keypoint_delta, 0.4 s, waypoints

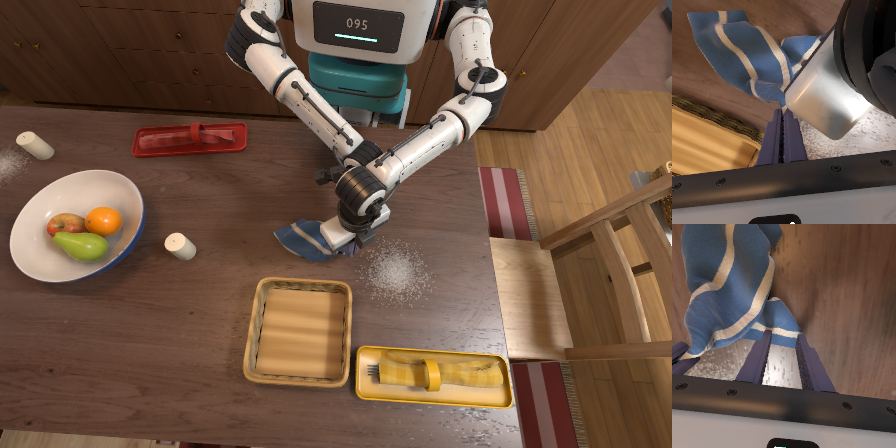R 62 737 355, 0 100 0, 23 0 97, 37. L 45 673 252, 0 100 0, 85 0 53, 3. Base. Camera 754, 2 90 43, 100 -2 0

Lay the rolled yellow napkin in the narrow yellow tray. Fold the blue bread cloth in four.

R500501500501501505498501496 L500500500504500502496500497 B500500500
